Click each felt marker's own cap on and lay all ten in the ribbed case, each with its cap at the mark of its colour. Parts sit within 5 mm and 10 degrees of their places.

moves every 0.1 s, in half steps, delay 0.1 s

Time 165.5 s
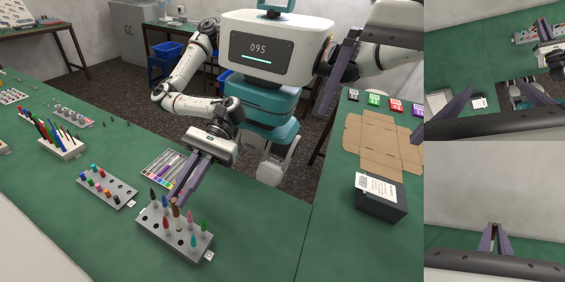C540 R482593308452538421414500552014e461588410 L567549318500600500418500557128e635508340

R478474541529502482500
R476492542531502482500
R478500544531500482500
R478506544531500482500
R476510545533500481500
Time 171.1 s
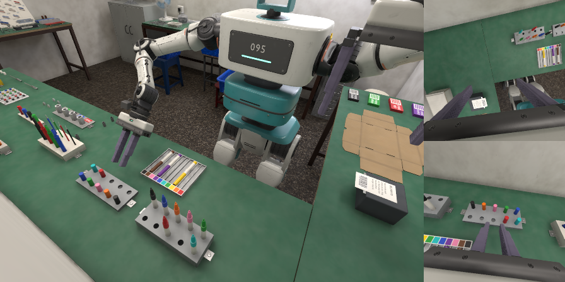C540 R420636372462568437414500552029e430573486 L567549319500600500418500557128e635508340

R460498492468500521500
R461498494468500521500
R469498495473500517500
R478498497479500513500
R486498498
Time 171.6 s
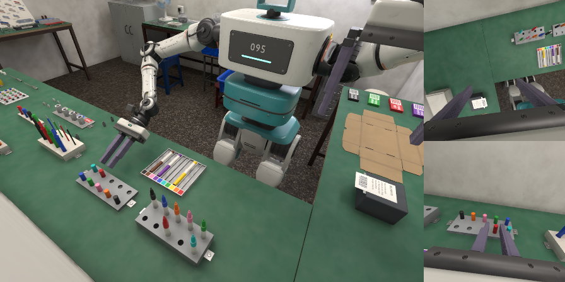C540 R409635370453540421414500551029e434579492 L567549319500600500418500557128e635508340

hold
hold
hold
R496512491
R490526483498500501500e502520479
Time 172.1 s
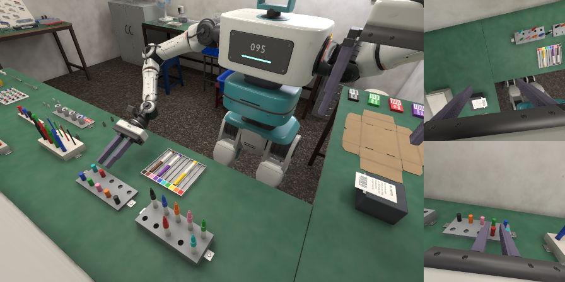C540 R407635370452535420414500552029e435580492 L567549319500600500418500557128e635508340

R490530483e503522480
R493526490
R498516497
R500506500
hold
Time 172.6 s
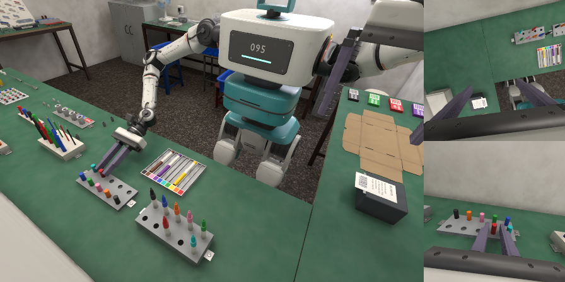C540 R406642367452534419414500551029e436585488 L567549319500600500418500557128e635508340

R500500500500500500471
hold
hold
hold
hold
hold
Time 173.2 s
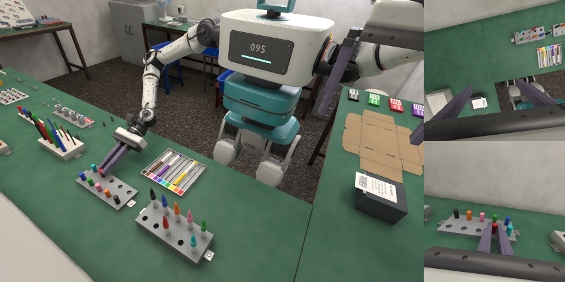C540 R406642367452534419414500551014e436585488 L567549318500600500418500557128e635508340

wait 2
R500472500
R505446496
R523436481
R543438464
R561450451
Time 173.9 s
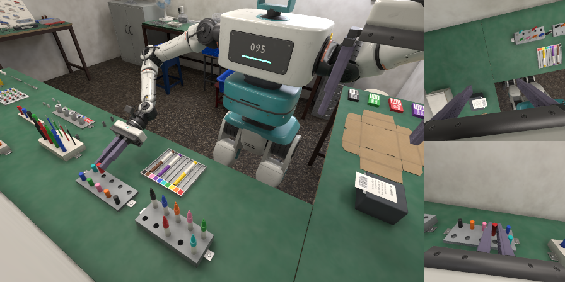C540 R409630364451534419414500552014e434581489 L567549319500600500418500557128e635508340

R570462444
R573466441
R573466441
R573466441
R575466440
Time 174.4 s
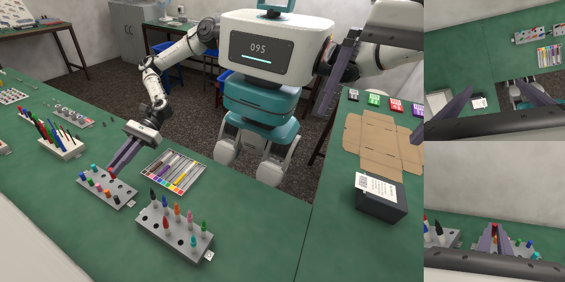C540 R428620348451534420414500552014e434588475 L567549319500600500418500557128e635508340

R574466438
R572466440
R573466441
R573468441
R575476440
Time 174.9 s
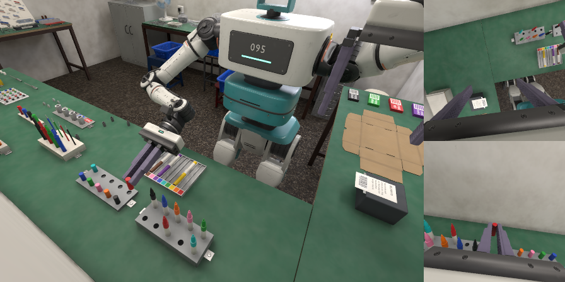C540 R449610332451534419414500552014e441597452 L567549319500600500418500557128e635508340

R577484439
R575492440
R572498442
R560502453
R542500466
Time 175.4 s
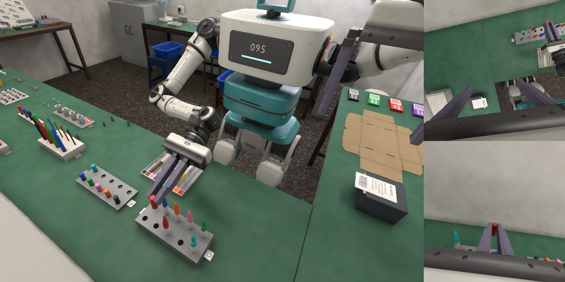C540 R469608316451534420414500552014e454600429 L567549318500600500418500557128e635508340

R521500482
hold
hold
hold
R500518500
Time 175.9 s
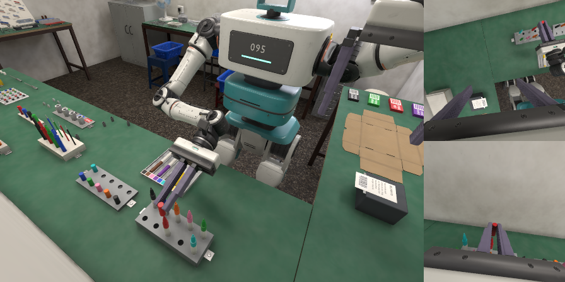C540 R473608312452534419414500552014e459600423 L567549319500600500418500557128e635508340

R500534500
R500540500
R498538501
R501540502503500498500
R501542504505500496500
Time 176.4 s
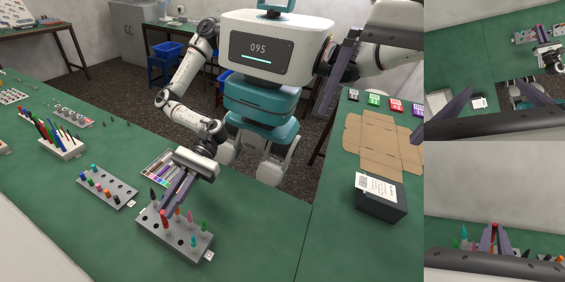C540 R473617312452534419414500552014e460603425 L567549318500600500418500557128e635508340

R501540504506500495500
R499554508512500493500
R500554507
hold
R498556507
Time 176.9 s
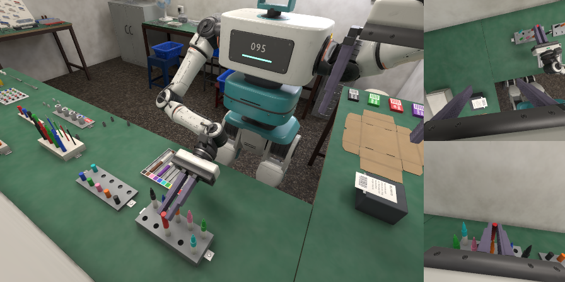C540 R473619313452533419414501551014e461604427 L568549319500600500418500557128e635508340

hold
R499550506
R500526503509502496500
R499494498504502499500
R499452498
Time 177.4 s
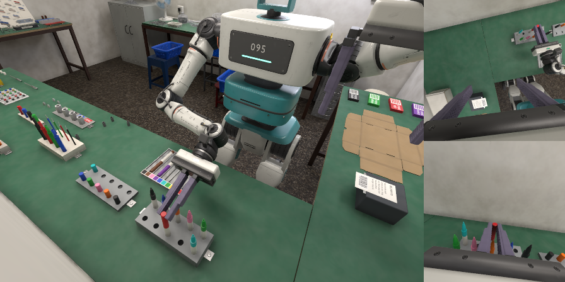C540 R473619313451533419414500552014e461604426 L568550319500600500417500557128e635508340

R499406498500500500500
R501390502500500500500
R500396500502500499500
R500408507511500495500
R503422518519500489500
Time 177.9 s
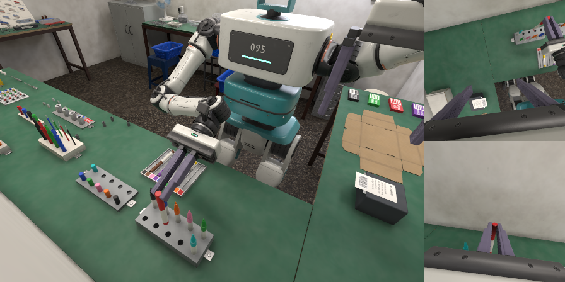C540 R473595313452537420414500552014e458596420 L567549318500600500418500557128e635508340

R503450525525502484500
R505476526531500482500
R503492528533500481500
R504498529533500481500
R506504528531500482500
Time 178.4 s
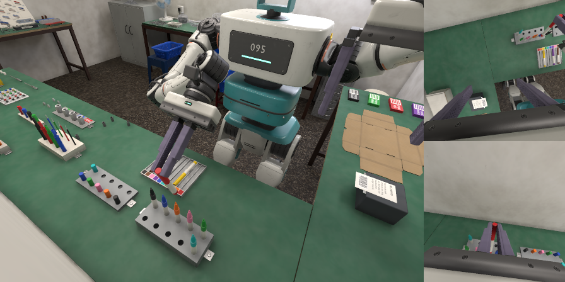C540 R474585320460564434414500551014e459586410 L567549318500600500418500557128e635508340

R506512528531502482500
R504518529530502480500
R504524532530500480500e486472495
R504534536531500482500e467458502
R503542538533500481500e465458506
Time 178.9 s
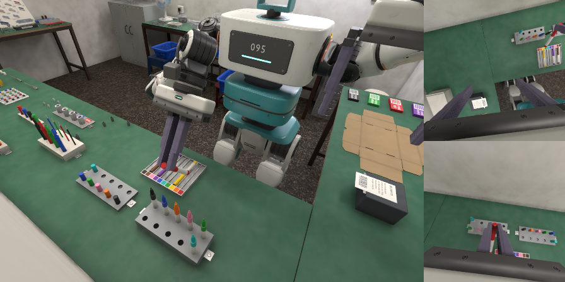C540 R476590328474586456414500551014e460579406 L567549318500600500418500557128e635508340

R507552540532500479500e475480511
R506564542532500479500e482498513
R506580545531500482500e477502519
R507588547531500482500e472498523
R508592548530500480500e472496526
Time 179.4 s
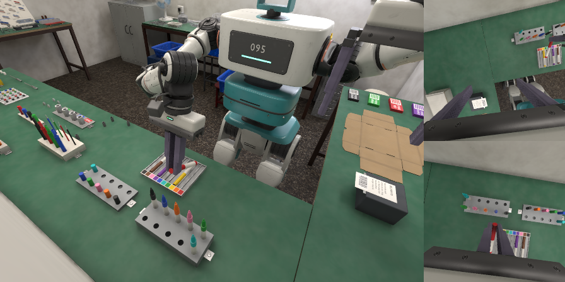C540 R477607340490598485414499552014e453574409 L567549318500600500417500557128e635508340

R508592548529500482500e475496523
R507592547529500482500e480494517
R508586544527500483500e485492511
R504570536522500486500e496506508
R505552526516500488500e505518504
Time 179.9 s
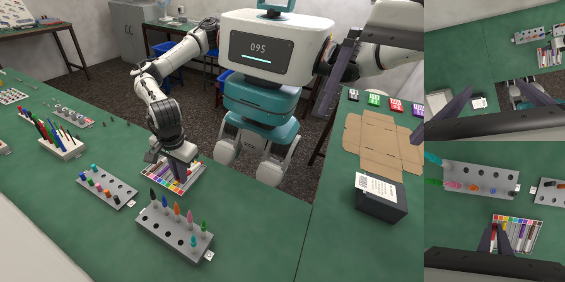C540 R479632353507599512414500552014e447573414 L567549318500600500418500557128e635508340

R503528515
hold
R500500500
hold
R500502500503500500500
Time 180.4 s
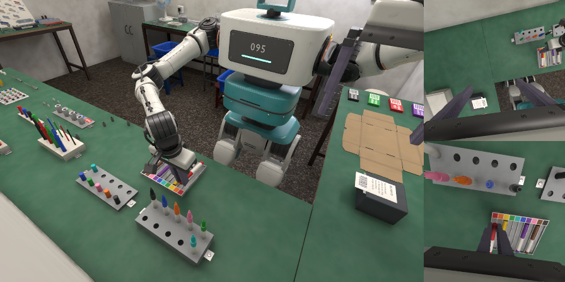C540 R480637355511598517414500552014e447575414 L567549319500600500418500557128e635507340

R500516500506500498500
R503530500506500495500
R504534502508500494500
R502530503506500495500
R504522505503500498500
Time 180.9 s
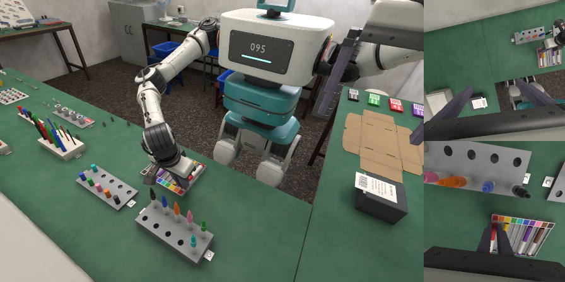C540 R480643356514596523414500552014e450577413 L567549318500600500418500557128e635508340

R505512506502500499510
R502504506502500499507
hold
R500500500
hold
